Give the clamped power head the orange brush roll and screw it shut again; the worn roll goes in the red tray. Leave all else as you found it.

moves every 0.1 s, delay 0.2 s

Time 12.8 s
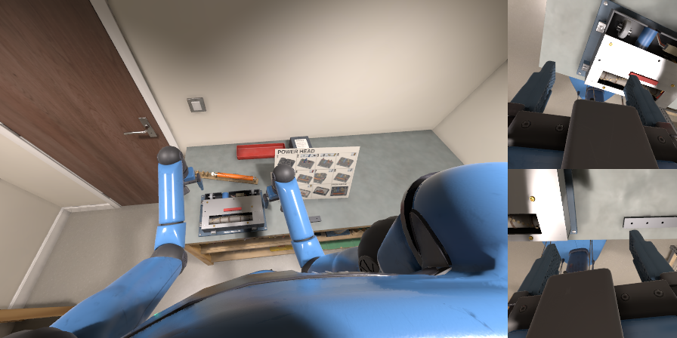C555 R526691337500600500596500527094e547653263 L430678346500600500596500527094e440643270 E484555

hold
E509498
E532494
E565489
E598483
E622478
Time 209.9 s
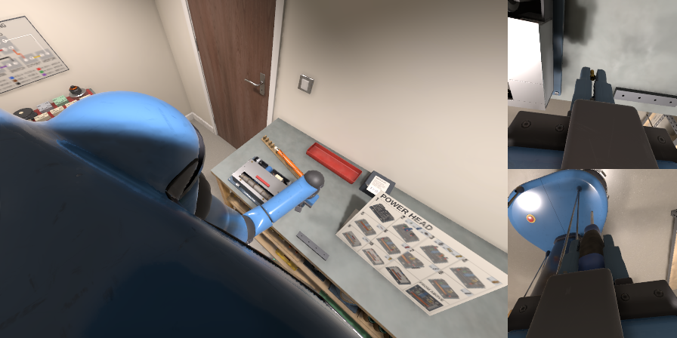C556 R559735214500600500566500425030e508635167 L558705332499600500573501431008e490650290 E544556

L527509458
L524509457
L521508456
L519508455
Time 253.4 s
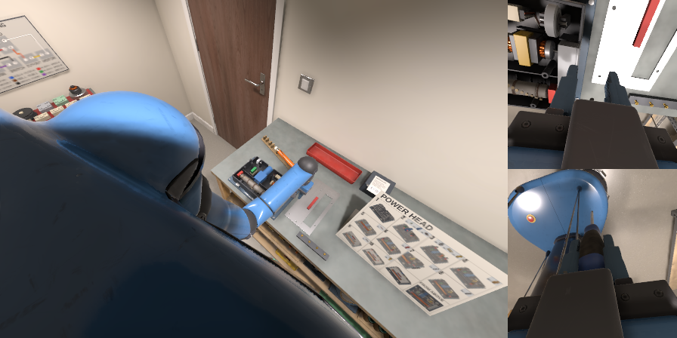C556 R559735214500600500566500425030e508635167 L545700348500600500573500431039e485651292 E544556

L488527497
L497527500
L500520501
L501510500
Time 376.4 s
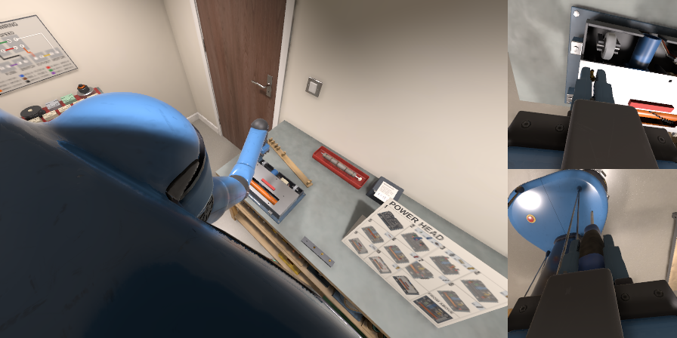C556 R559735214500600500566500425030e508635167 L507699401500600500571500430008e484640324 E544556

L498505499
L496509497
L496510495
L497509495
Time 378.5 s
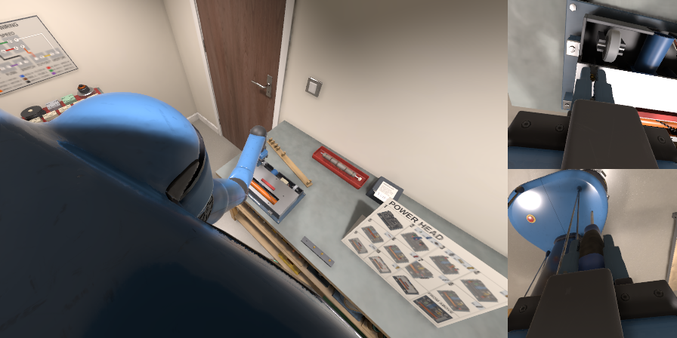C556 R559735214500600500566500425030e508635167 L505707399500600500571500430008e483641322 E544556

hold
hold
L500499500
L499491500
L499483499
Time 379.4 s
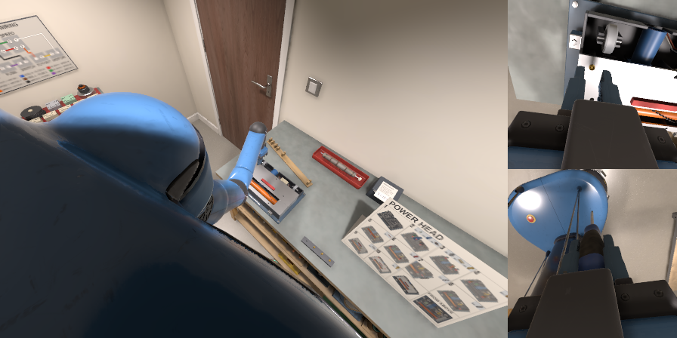C556 R559735213500600500566500425030e508635167 L504699397500600500571500430022e482642320 E544556

hold
hold
L516501485
L533502469
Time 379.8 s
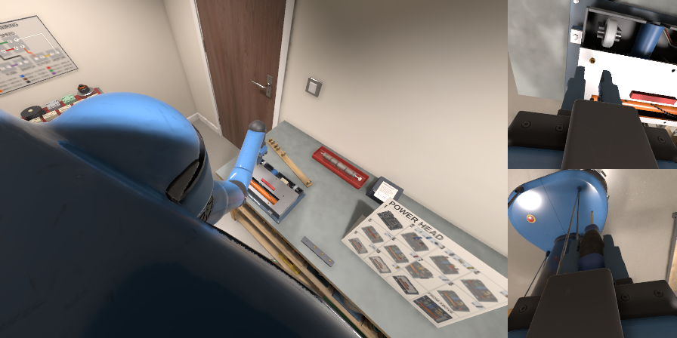C556 R559735213500600500566500425030e508635167 L504698397500600500571500430022e482642320 E544556

L537503461
L535501460
L532501458
L529501457
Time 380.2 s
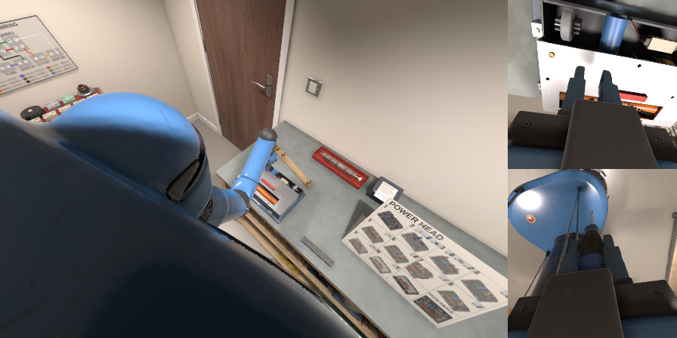C556 R559735214500600500566500425030e508635167 L519699382500600500571501430022e485646310 E544556

L525500455
L523499453
L521499452
L521498452
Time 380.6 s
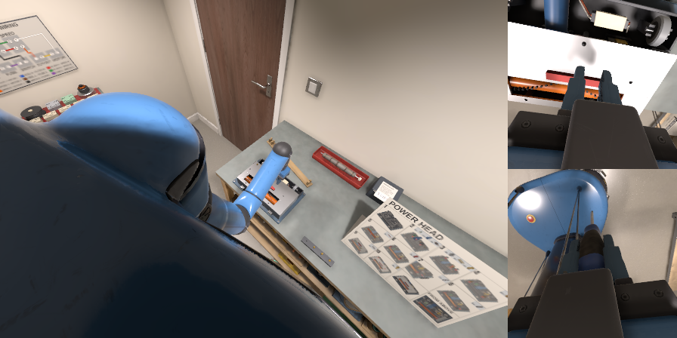C556 R559735213500600500566500425030e508635167 L531699362500600501571501430022e484650297 E544556

L523497455
L526498458
L529500459
L532500460
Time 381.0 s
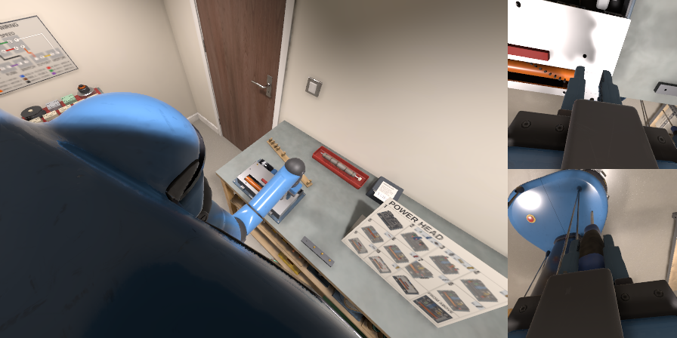C556 R559735214500600500566500425030e508635168 L541698342500600501571501430022e482652289 E544556

L532500459
L531499458
L529499456
L527500454
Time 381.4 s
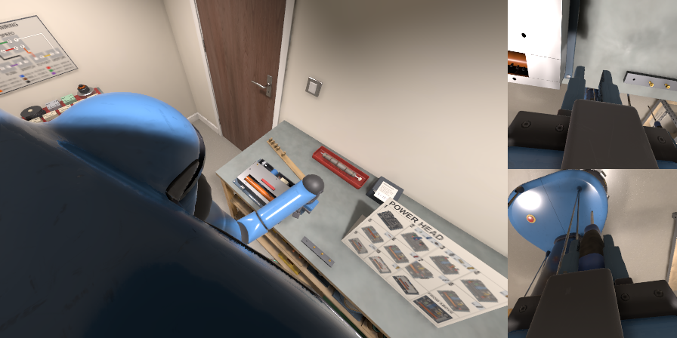C556 R559735213500600500566500425030e508635167 L554698323499600501571501430022e485652286 E544556

L523500453
L520501454
L516507458
L512515464
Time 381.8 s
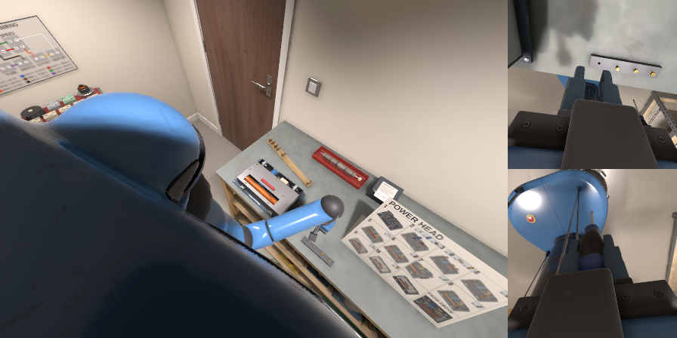C556 R559735214500600500566500425030e508635167 L565698303500600501571501430022e488651283 E544556

L507529478
L503538491
L501527497
L500509500
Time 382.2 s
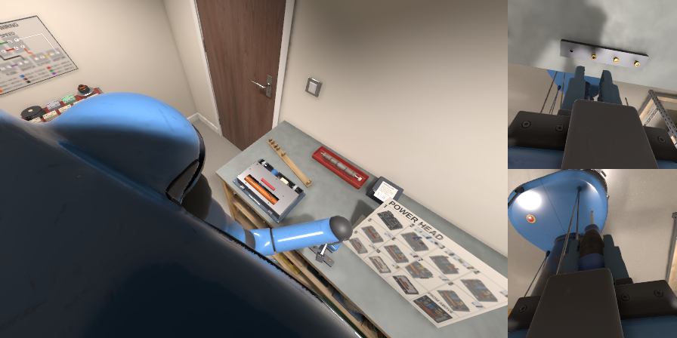C556 R559735214500600500566500425030e508635168 L568710293499600501571501430022e489651281 E544556

hold
hold
L501511501
L502522502
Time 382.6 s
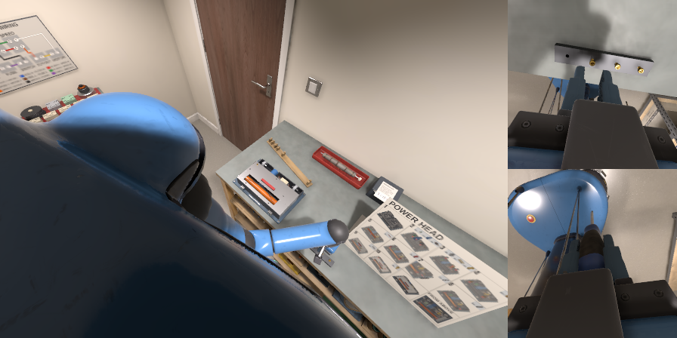C556 R559735213500600500566500425030e508635167 L568712292500600500571500430022e489651281 E544556

L502522502
L501515501
L500508500
hold
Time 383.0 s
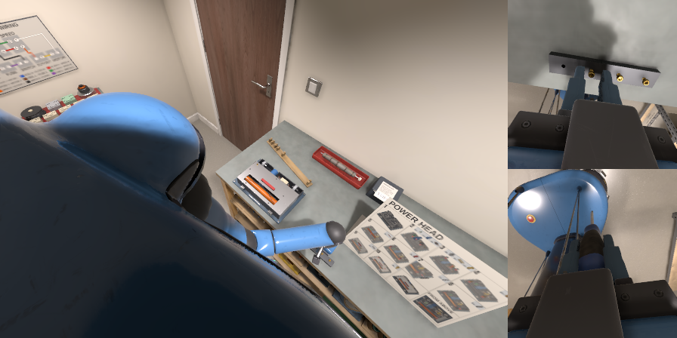C556 R559735213500600500566500425030e508635167 L569721293500600500571500430022e490651281 E544556

hold
L499500500499500500478
hold
hold
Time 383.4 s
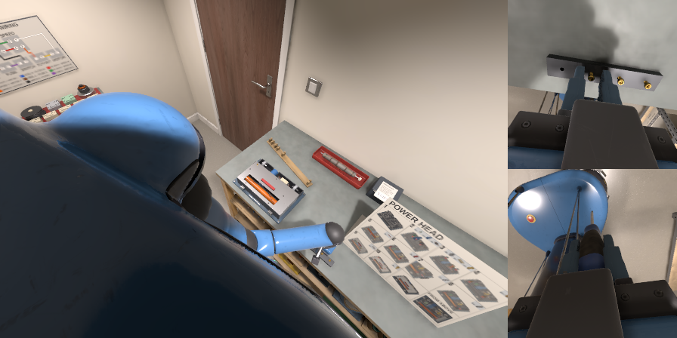C556 R559735214500600500566500425030e508635167 L569721293500600500571500430022e491651282 E544556

hold
hold
hold
hold
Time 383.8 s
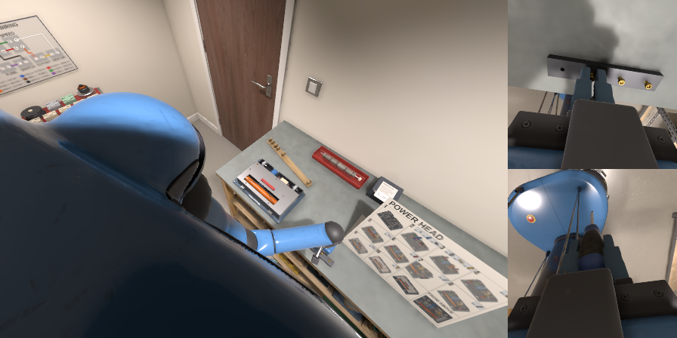C556 R559735214500600500566500425030e508635167 L568722293500600499571500430008e490651281 E544556

L500499500
L500497500
L500491500
L500486500
L500480500
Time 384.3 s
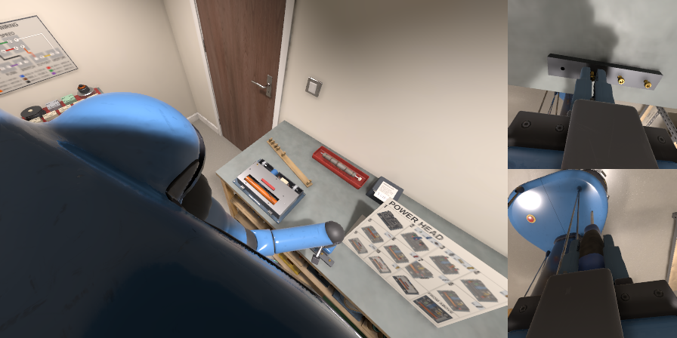C556 R559735214500600500566500425030e508635167 L568720293500600499571500430008e490651281 E544556

L500477500
L500485500
hold
hold
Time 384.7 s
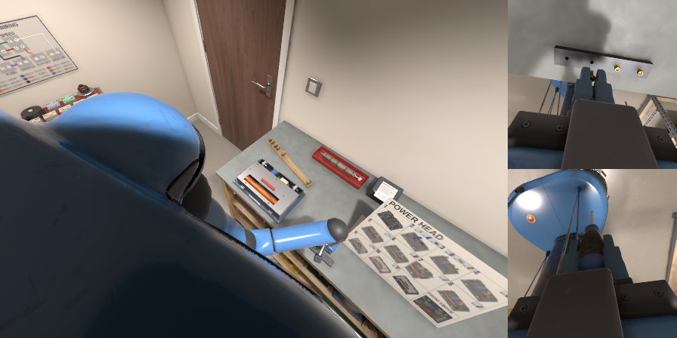C556 R559735214500600500566500425030e508635167 L568712293500600499571500430008e489651281 E544556

hold
L499479504
L496462509
L487469522
L478485535
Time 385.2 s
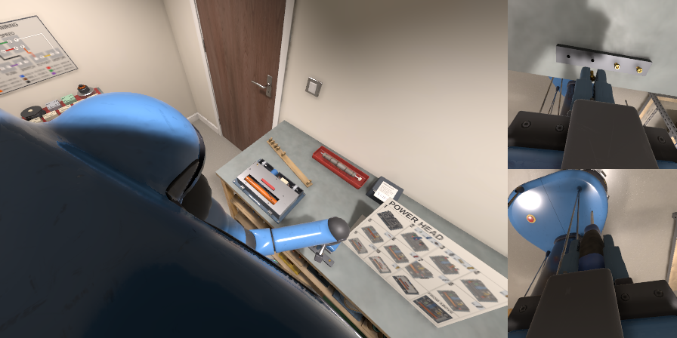C556 R558735214500600500566500425030e507635167 L568706294500600499571499430008e489651282 E544556

L471495542
L466499544501500500500
L462500542
L460500540
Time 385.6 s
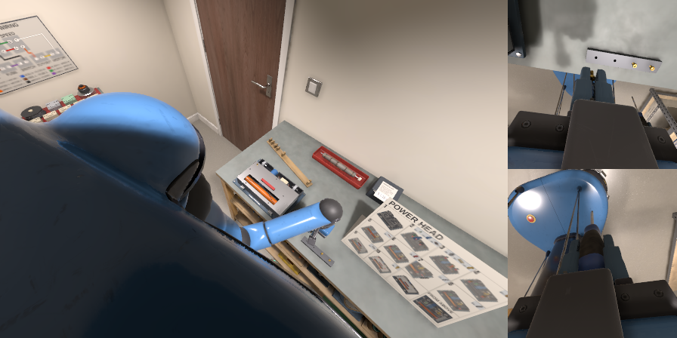C556 R559735214500600500566500425030e508635167 L558699309500600499571499430008e482652283 E544556

L457500537
L456500535
L458500536
L461500539
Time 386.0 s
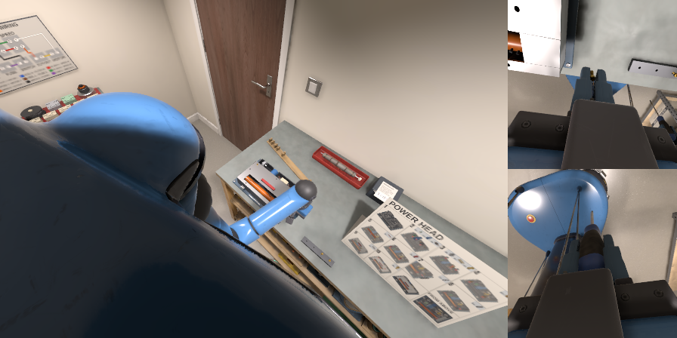C556 R559735214500600500566500425030e508635167 L540699326501600499571499430008e474653281 E544556

L463500542
L465501544
L464500544
L462500543
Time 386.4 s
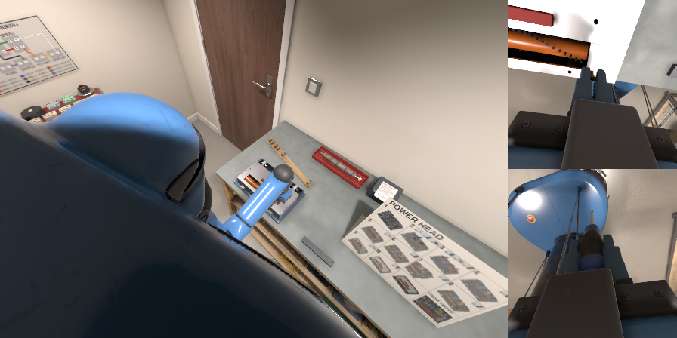C556 R559735214500600500566500425030e508635167 L524699344501600499571499430008e474653283 E544556

L459500540
L456500537
L454499534
L455499529
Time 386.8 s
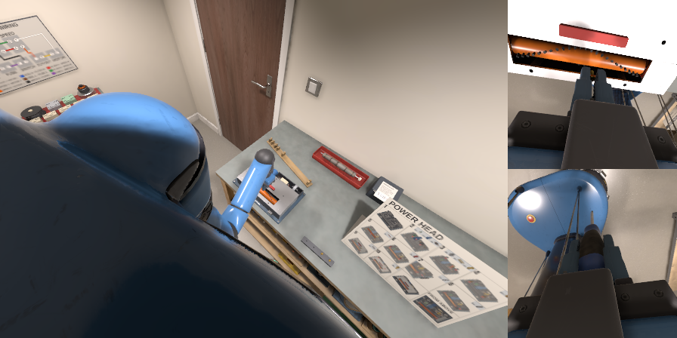C556 R559735214500600500566500425030e508635167 L507700362501600499571499430008e475652290 E544556

L471499517
hold
hold
hold
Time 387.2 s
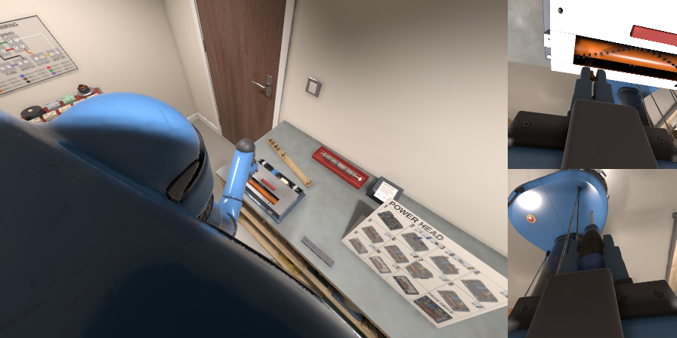C556 R559735213500600500566500425030e508635167 L492699371501600499571499430008e474652294 E544556

hold
L498504499
L495509497
L494510496
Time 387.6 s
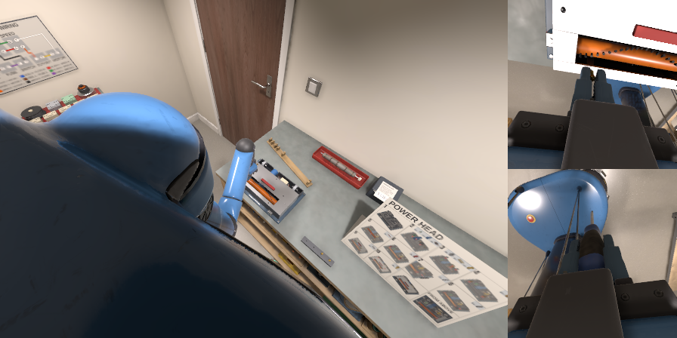C556 R558735214500600500566500425030e507635167 L492699371500600500571500430008e473652294 E544556

L495509495
L497508497
L499508499
L500505500
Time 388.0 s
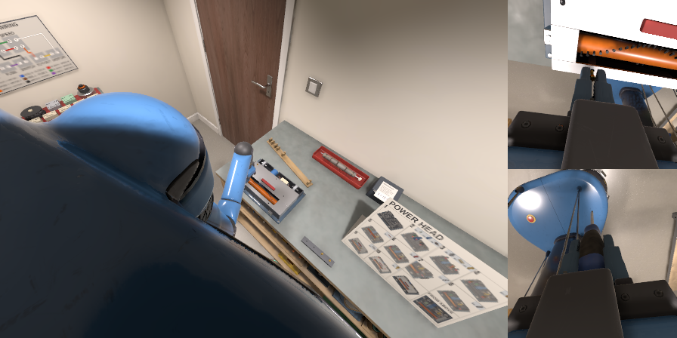C556 R559735214500600500566500425030e508635167 L490704369500600500571499430008e473652292 E544556

hold
hold
hold
L500501500
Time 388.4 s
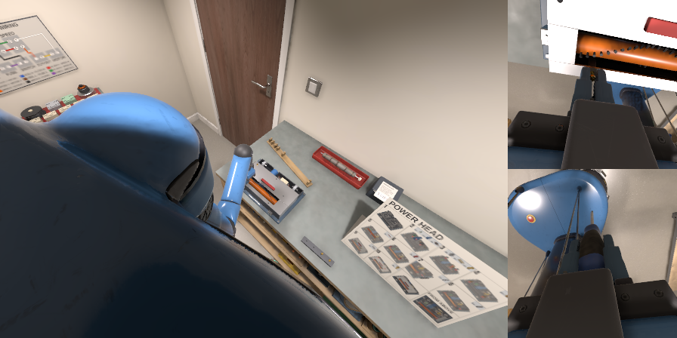C556 R559735213500600500566500425030e508635167 L490706369500600500571499430008e473652292 E544556

L500503500
hold
L500501500
hold
hold
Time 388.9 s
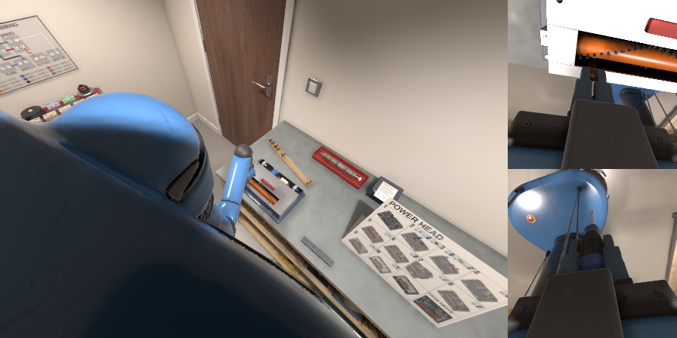C556 R559735214500600500566500425030e508635167 L490706370500600500571500430008e473652292 E544556

L500501500
L500502500500500500514
L500502500
hold
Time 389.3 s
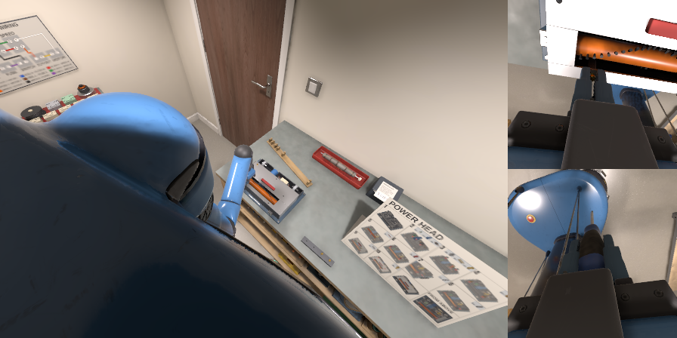C556 R559735214500600500566500425030e508635167 L490707370500600500571499430008e473652292 E544556

hold
L500498500
L500491499
L499483499
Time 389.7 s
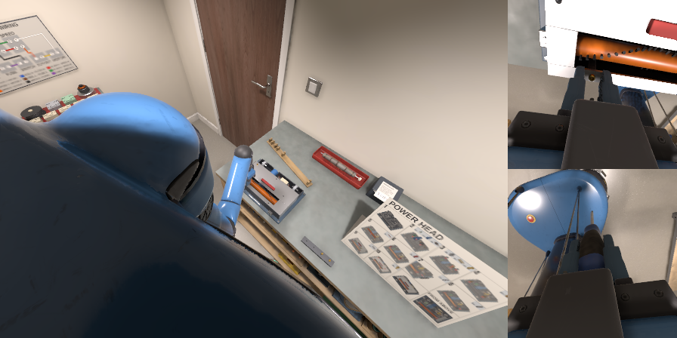C556 R559735214500600500566500425030e508635167 L490707369500600500571499430022e473652292 E544556

L498480497
L497481496
L498488497
L499496499
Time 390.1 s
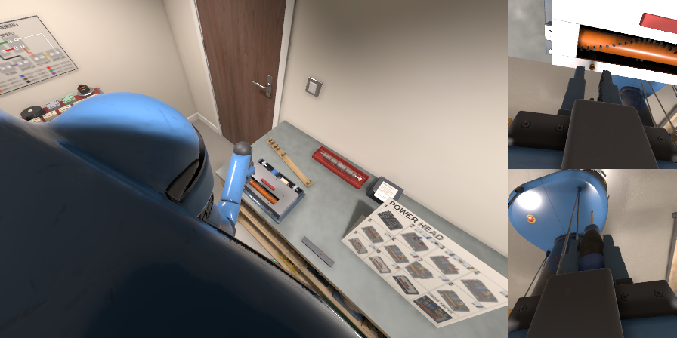C556 R559735214500600500566500425030e508635167 L489699368500600500571500430022e473652291 E544556

hold
hold
L517501485503499500500
L534502469505498499500
L537500461505498497500
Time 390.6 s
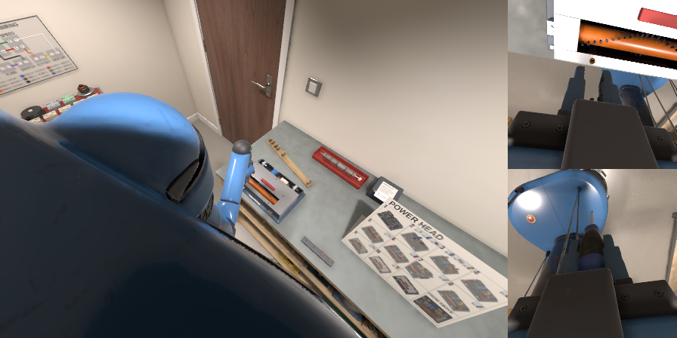C556 R559735213500600500566500425030e508635167 L489698368500600500571500430022e473653288 E544556

L535498459505498496500
L531497457505497496500
L528496456504497495500
L525494456503498494500
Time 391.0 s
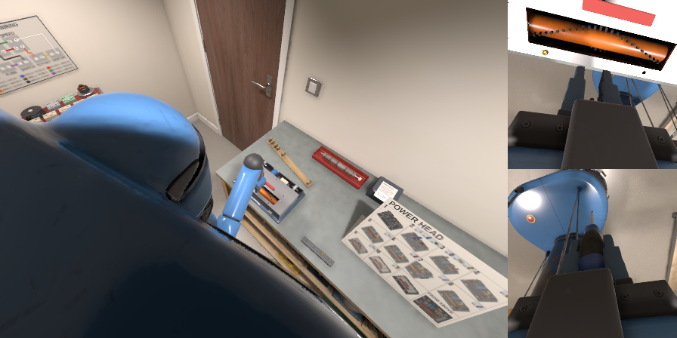C556 R558735214500600500566500425030e508635168 L505698351504600509574503432022e467653273 E544556

L524494457502498493500
L527499462500499494500
L531505470499500496500
L538512478497501499500
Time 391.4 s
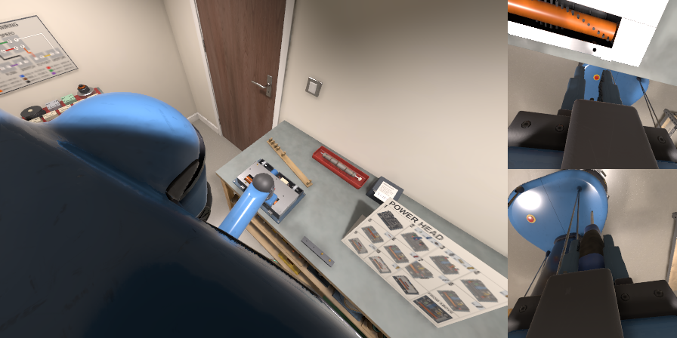C556 R559735214500600500566500425030e508635167 L516696332511598513576500435022e457651265 E544556

L544517483495501501500
L547518483495502501500
L547517480496502502500
L546514475496502502500
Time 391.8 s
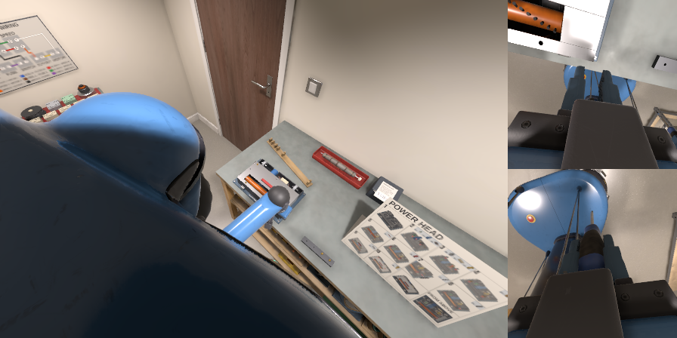C556 R559735214500600500566500425030e508635167 L534702322512599509575497434022e462653273 E544556

L544512472496502502500
L542511469497502503500
L540510466497502503500
L538508462497502503500
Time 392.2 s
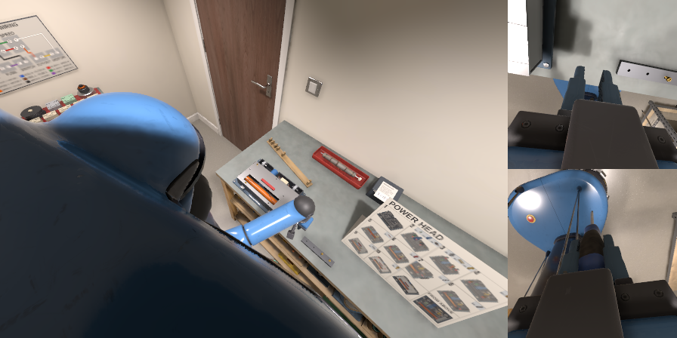C556 R559735214500600500566500425030e508635167 L553708311508600504574497432022e476653280 E544556

L536506460498502503500
L533504457499502503500
L528503458499502503500
L516501474
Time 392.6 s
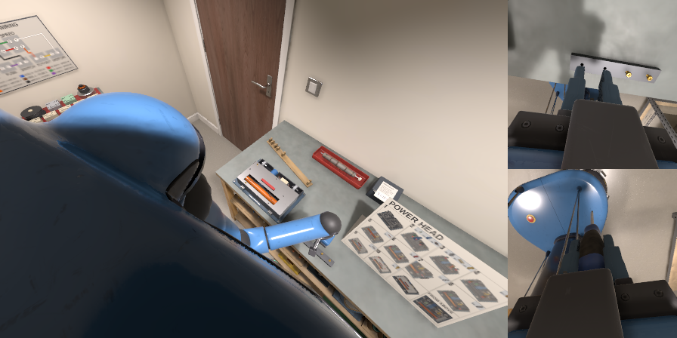C556 R559735213500600500566500425030e508635167 L569712294502600501572499430022e490651281 E544556

L505500491
hold
hold
hold
